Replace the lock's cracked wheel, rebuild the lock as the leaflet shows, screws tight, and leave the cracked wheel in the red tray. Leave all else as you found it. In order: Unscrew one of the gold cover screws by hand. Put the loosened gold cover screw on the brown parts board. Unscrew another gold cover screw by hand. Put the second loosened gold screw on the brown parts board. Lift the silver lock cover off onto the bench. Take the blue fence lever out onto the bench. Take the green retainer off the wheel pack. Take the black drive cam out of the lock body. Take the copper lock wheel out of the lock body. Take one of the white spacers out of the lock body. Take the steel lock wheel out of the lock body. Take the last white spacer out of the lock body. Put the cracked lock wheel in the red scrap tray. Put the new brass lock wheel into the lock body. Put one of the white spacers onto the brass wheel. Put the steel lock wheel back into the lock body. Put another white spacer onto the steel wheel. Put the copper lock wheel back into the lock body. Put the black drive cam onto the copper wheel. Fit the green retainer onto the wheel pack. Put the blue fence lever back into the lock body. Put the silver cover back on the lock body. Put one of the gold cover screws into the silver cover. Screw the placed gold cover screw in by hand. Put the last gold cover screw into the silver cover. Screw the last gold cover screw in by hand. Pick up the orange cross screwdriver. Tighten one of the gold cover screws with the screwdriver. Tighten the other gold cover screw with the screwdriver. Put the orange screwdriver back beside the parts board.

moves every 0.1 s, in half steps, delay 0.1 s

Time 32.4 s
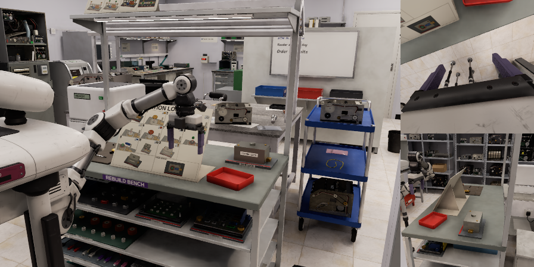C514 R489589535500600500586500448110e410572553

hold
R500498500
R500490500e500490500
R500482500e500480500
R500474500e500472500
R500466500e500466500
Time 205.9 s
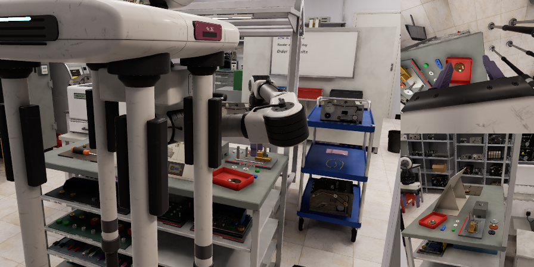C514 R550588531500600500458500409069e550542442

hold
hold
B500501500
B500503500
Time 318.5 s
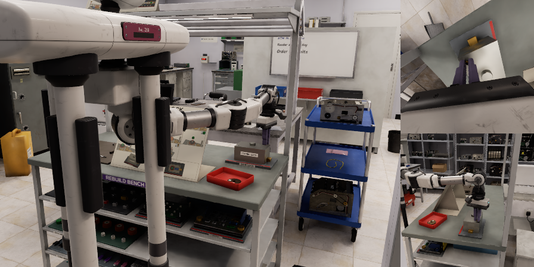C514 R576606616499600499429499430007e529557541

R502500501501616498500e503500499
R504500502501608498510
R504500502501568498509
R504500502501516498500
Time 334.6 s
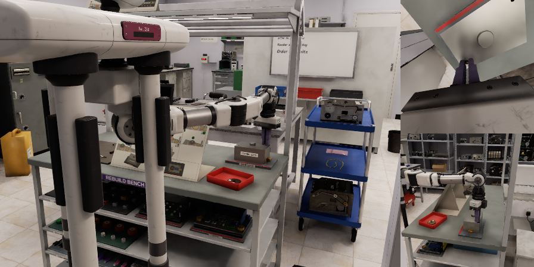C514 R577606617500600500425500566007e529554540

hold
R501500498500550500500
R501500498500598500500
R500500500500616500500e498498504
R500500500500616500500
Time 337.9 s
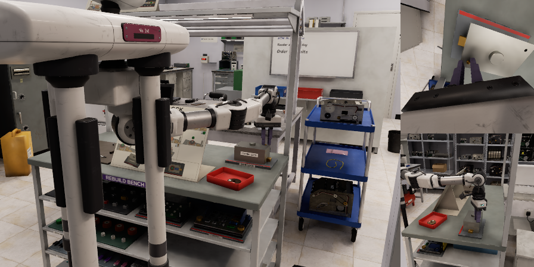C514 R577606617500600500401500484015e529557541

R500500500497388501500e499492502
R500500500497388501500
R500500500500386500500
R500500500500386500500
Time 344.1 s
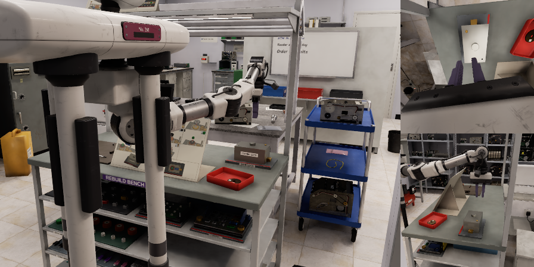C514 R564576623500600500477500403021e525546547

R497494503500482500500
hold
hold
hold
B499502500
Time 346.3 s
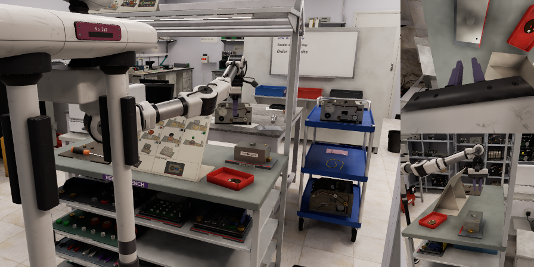C514 R542574625500600500489500401021e504546549

R453498540500464500500
R433496555500450500500
R414496569500436500500
R403496575500430500500
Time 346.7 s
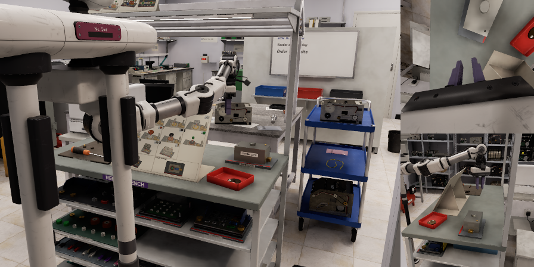C514 R532574634500600500515500401021e500545555

R397496572498428499500e449486554
R394498569498426499500e446488550
R391498562500426500500e449492549
R388500559500428500500e448494542
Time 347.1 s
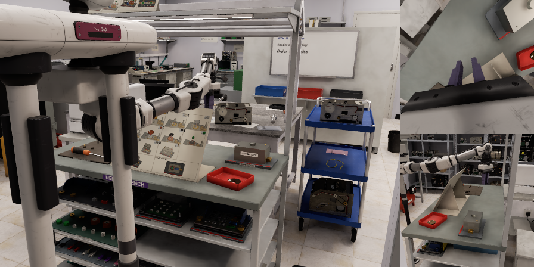C514 R510573650501600500564499424021e489543567

R385500551500428500500
R383500546499426502500
R381500540499426502500
R381500536500428500500
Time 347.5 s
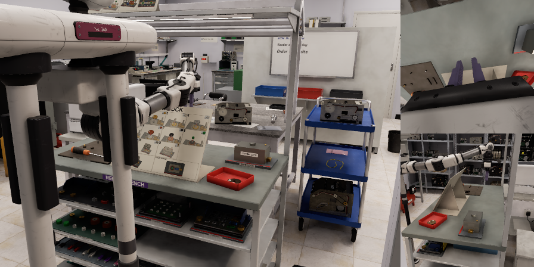C514 R485573662500600500595500470021e477542576

R379500531500428500500
R376500527500426500500e441494528
R375500520500426500500e445492524
R374500516500428500500e440496526
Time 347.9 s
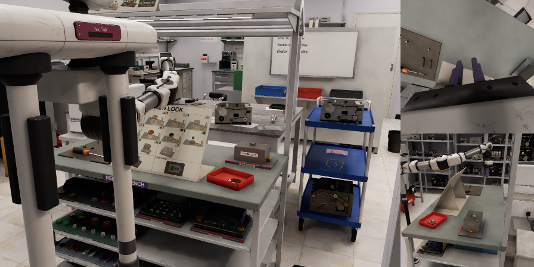C514 R458573669500600500597500525021e465542584

R374500511499428502500e437498522
R374502507499426502500e436498519
R375504500500426500500e440498517
R374508498500428500500
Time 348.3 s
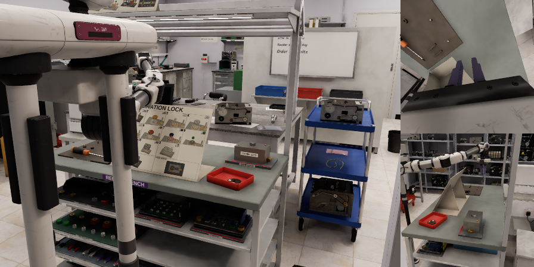C514 R430573672500600500569500573021e451541588

R374524498500428500500
R373544495500426500500
R373566495500426500500
R372582492500428500500
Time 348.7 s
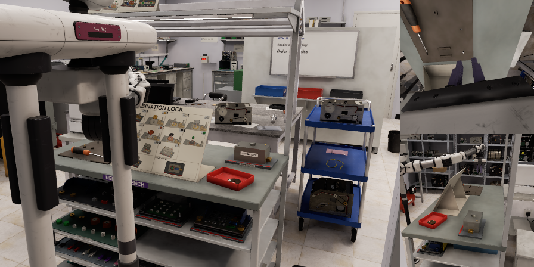C514 R402579671500600500519500598021e436544592

R371596485500428500500
R373602480500428500500e433542498
R384598474500432500500
R401586471499442502500
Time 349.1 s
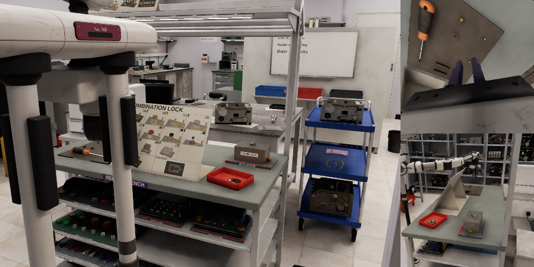C514 R374599669501600500465500593021e420553593

R431570478499460502500
R458552486500476500500
R481532494502488501500
R495516498
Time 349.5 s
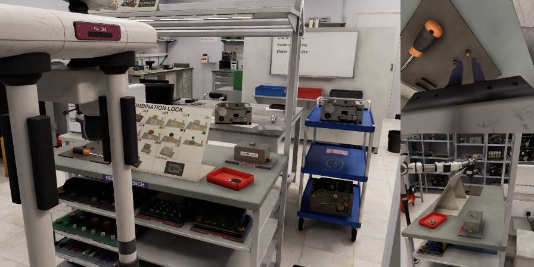C514 R358615664500600500436501577021e410561591

R502504501
hold
hold
R500500500
hold
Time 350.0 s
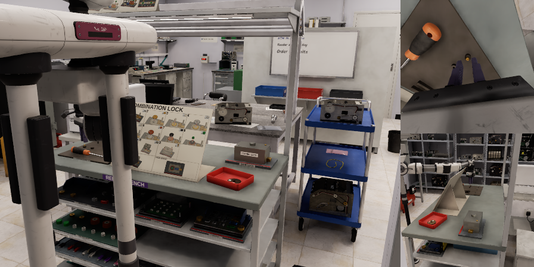C514 R357617664500600500435500576021e411562591

hold
R500510500
R498520499
R498524499
R500522500
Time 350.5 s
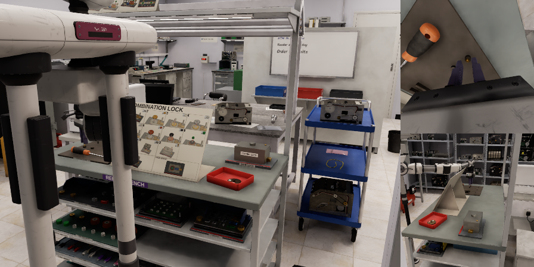C514 R357620664500600500435500576021e411563591

R500514500
R499506502500500500478
hold
hold
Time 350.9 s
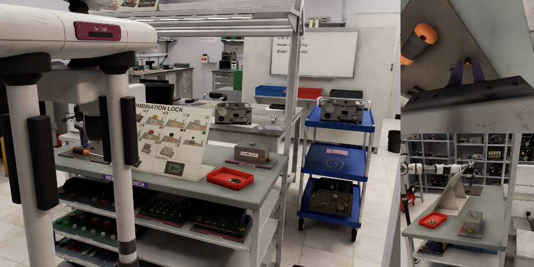C514 R357623664500600500435500576021e410565591

hold
hold
hold
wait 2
R500492500
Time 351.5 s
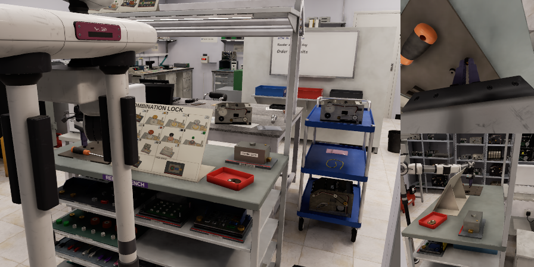C514 R357622664500600500435500576008e410565591

R500484500
R500470500
R502456501
R515442505
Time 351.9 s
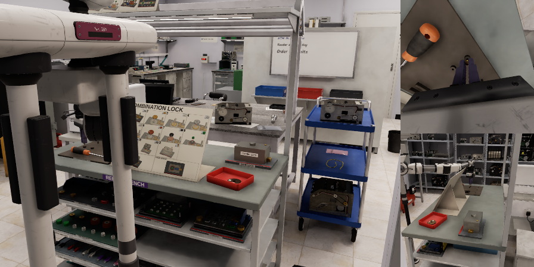C514 R357617664500600500435500576008e410563591

R534430513e517460506
R563422520498498499500e533452504
R593416527
R617414529500498500500
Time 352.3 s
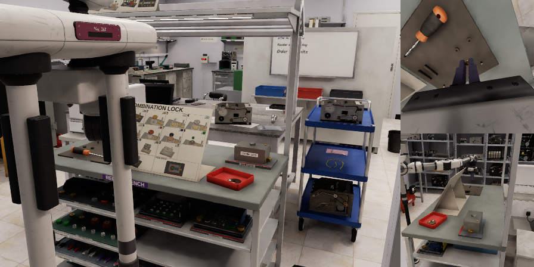C514 R367602667500600500434500575008e415555592

R631416526500496500500
R637422518
R636428511498498499500
R635438506
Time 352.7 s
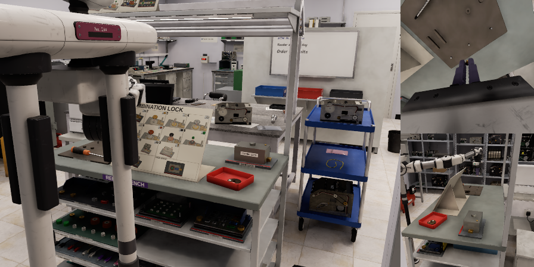C514 R396584672500600500433500574008e431547592

R634450504500496500500e575470485
R635464502e576476482
R634478499500498500500e569486483
R633490497498498499500
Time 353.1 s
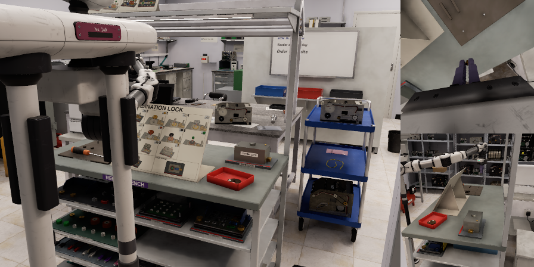C514 R426574672499600500431499572008e447541589

R632498494499496497500
R633502488
R632502481500498500500
R632500476500498500500e565498468
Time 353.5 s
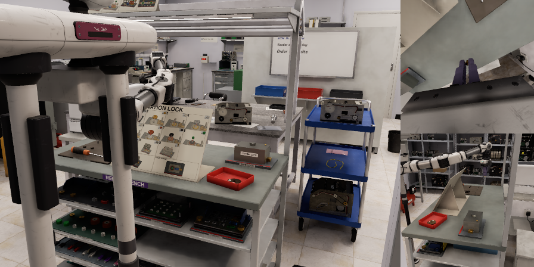C514 R455573669500600500430500571008e461541585

R630500471500496500500e561494466
R628498465e559498461
R626500458500498500500e560500465
R624500453e558500458
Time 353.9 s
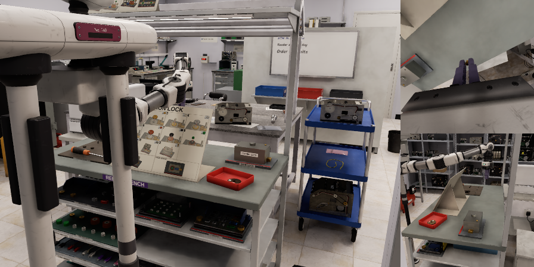C514 R483573662500600500428500569008e475540577

R622500448498496499500
R620500442
R618502439500498500500
R611506429501498498500
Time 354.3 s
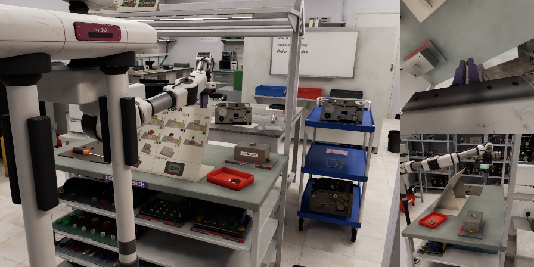C514 R510573650500600500426500568008e487541568

R605514418501496498500e569510426
R595534407500496500500e573522410
R584556397e573540401
R574574404499498502500e560552406
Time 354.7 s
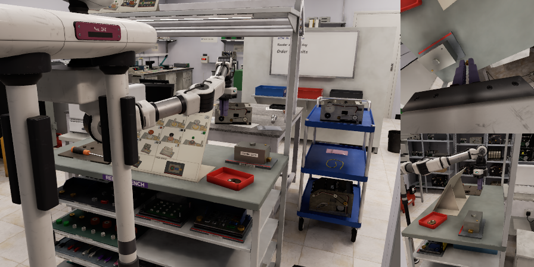C514 R532579631501600500425500566008e502544552

R567582420e542550422
R550576448
R532562473500498500500
R516542490
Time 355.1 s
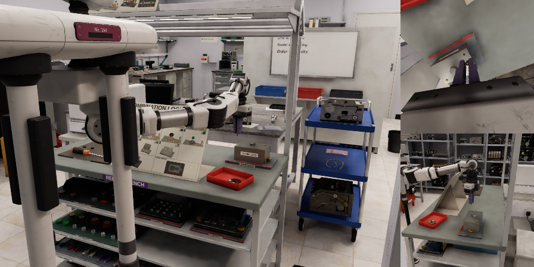C514 R545595616500600500424500565008e511555535

R506522496
R503508499
hold
hold
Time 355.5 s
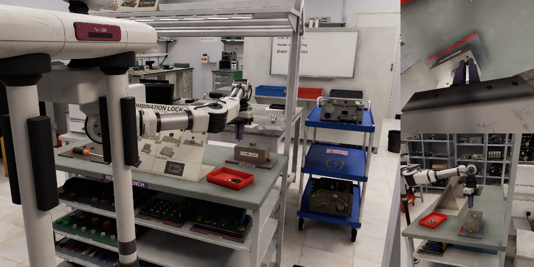C514 R546599615500600500424500565008e512558533

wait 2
R500502500500496500500
R498506499500488500500
R498510499500482500500
R498510499500480500500
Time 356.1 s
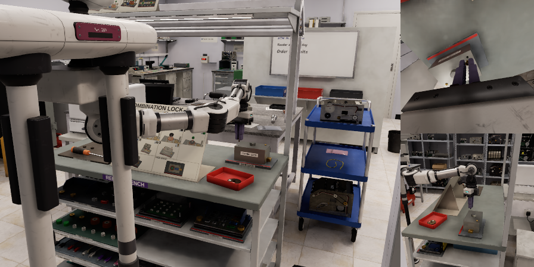C514 R546600615500600500421500561008e512558533

R500510500500484500500
R500510500
R500510500
R500510500
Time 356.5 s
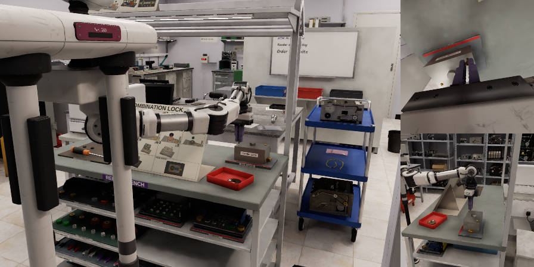C514 R546602615500600500415500552008e512560533

R499510502
R499510502
R500510500
R500510500
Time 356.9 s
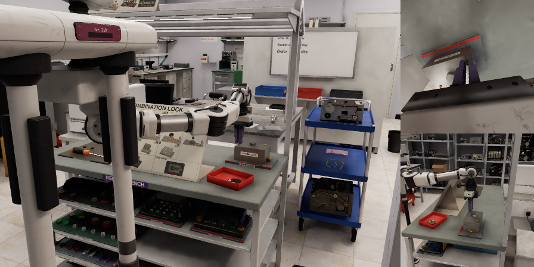C514 R546604615500600500415500552008e512561533

R500508500
R500512500
R500500500
hold
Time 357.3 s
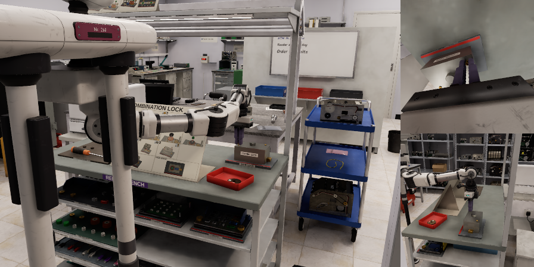C514 R546605615500600501415500552008e512561533

hold
hold
hold
hold
